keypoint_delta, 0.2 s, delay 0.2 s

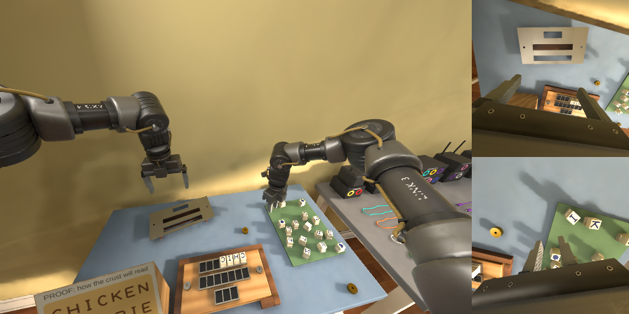R 166 580 482, -1 100 0, 76 1 65, 31. L -240 396 421, 0 100 0, 98 0 19, 110. Base. Camera 659, 0 54 84, 100 0 0

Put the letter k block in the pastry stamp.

R566516565492499514510499486 L499500500 B500500500
